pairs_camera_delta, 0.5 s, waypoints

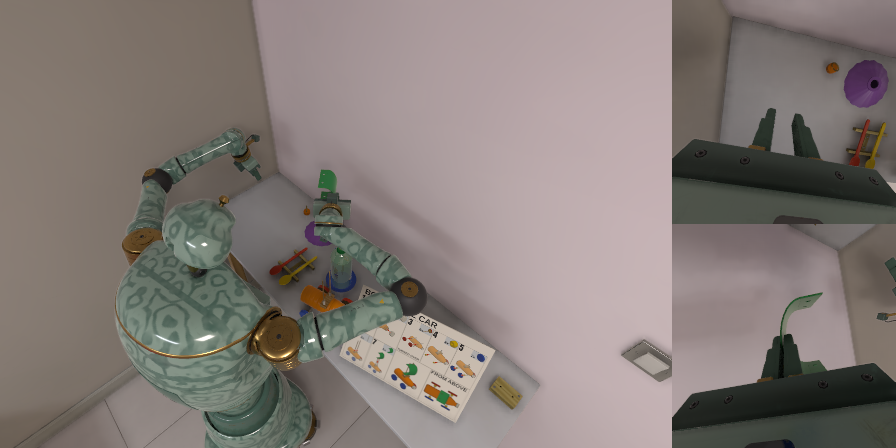R -4 -90 1207, 8 -46 88, -100 -5 6, 3. L -323 -197 1489, 21 48 85, 66 57 -49, 24. Base. Camera 1230, 0 -65 -76

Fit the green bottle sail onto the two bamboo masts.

R: position x=-1 y=+1 z=-2 rotation rx=+0.1 ry=+0.1 rz=+0.0 grip=+2 | L: position x=-1 y=+0 z=-2 rotation rx=+0.1 ry=+0.0 rz=+0.0 | base forward=-86 left=+38 turn_left=-14.7
